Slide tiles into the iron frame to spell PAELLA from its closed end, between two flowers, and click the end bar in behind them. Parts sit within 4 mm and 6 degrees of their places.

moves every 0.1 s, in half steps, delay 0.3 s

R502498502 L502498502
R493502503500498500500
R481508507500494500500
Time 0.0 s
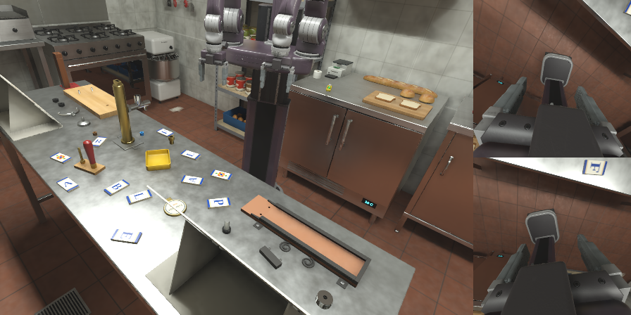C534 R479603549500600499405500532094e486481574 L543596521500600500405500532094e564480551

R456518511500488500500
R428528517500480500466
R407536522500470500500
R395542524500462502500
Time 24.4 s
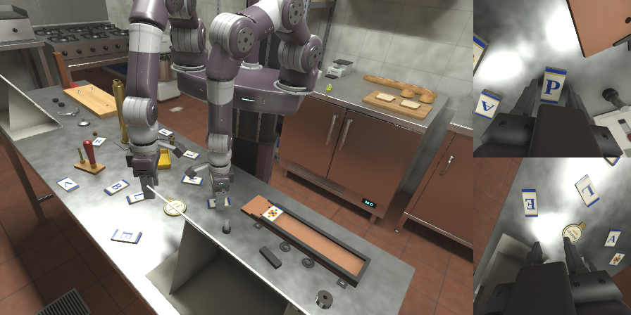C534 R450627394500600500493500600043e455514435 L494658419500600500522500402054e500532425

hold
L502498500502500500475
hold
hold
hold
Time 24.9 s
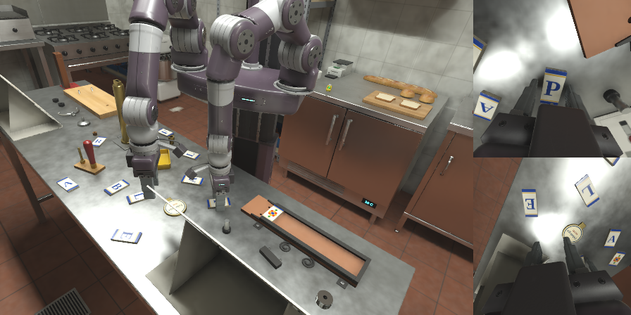C534 R450627394500600500493500600043e455514435 L494659419500600500522500402049e500533425

R493500505 L502494502
R482502511500502500500 L502486502498500500504
R458508522500508500500 L502470502498510500500
R430514533500514500500 L502452502500524500500
R406518544500518500517 L506446503502546500500
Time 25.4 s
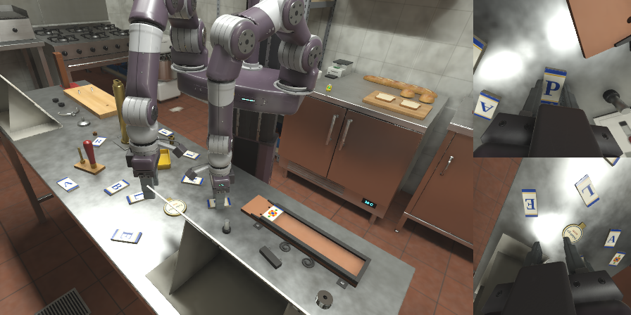C534 R449627394500600500493500600043e454514435 L494658419500600501522501402036e501531425

R393522550500522500500 L514452504502572500500
R388524553500528502500 L526464504500588500500
R388524555500530502500 L534474505500594500500
R388522553500532502500 L536484506502594500500
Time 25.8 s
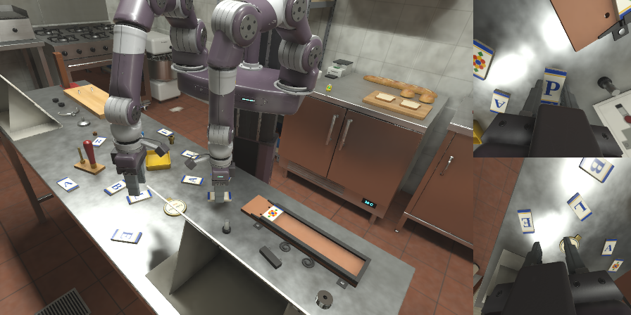C534 R436630400501600500502500600045e445515437 L494650419500600500504500400036e501524425

R386522553500532502500 L538492506502594500500
R386524553500532502500e459516518 L538496506500594500500e518496489
R386524553500532502500 L536498506500594500500
R385524550500530500500 L536500506502592500500
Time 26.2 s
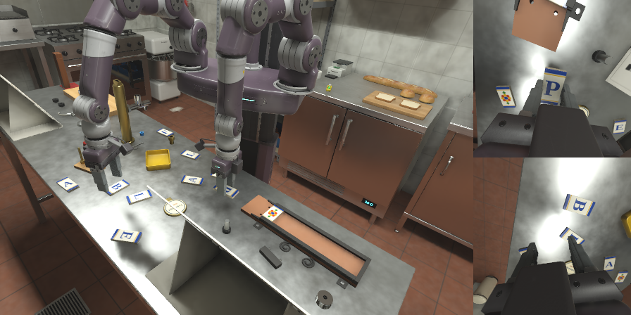C534 R412635411501600500522500597060e429518442 L500644420500600500441500419036e507518426

R385524550502528500500 L538500504500592500500
R395520548502524502500 L540500504500592500500
R412518543499518504500 L541502507500592500500
R434512532499512504500 L541502507500586500500
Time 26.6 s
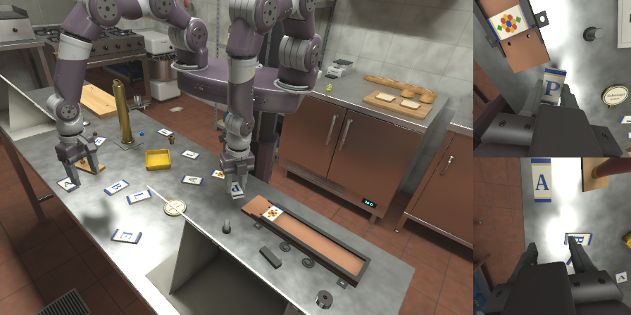C534 R385641423501600500546500589060e410527452 L509644420500600501401500483036e513517424

R456506519 L538502504500574500500
R476502510500504502500 L532502501500558500500
R491500505 L524502502500538500500
L514500502500520500500
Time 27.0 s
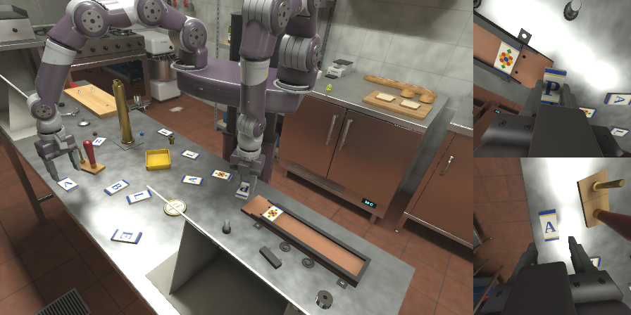C534 R368645431501600500556500583060e402534458 L517644421500600500411500546036e521518425

hold
L504498501
hold
hold
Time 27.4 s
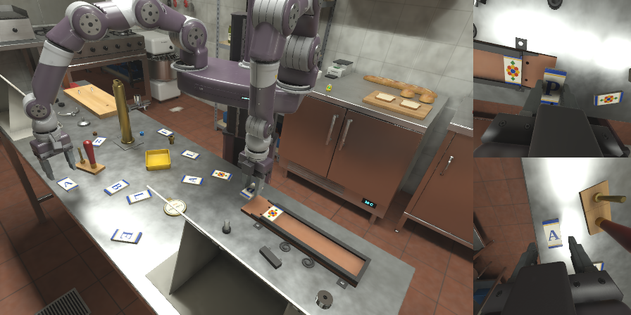C534 R365646432500600500557500582060e401535458 L521645421500600500424500565036e523519424

hold
hold
R504496499 L502500502
hold
L504500501
